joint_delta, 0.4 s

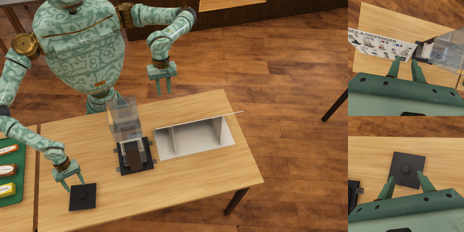R joints 62 48 -80 86 63 -60 63, 581 -300 885, 50 2 -86, 4 -100 0, 60. L joints 112 44 -86 99 127 -109 77, 523 201 1229, 32 -8 -94, -24 -97 0, 30. Torso joints 393. Base. Camera 1157 -99 2109, -48 26 -84, 47 88 1

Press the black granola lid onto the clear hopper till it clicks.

R483424499352494583408500 L500500500500500500500500 B500500500
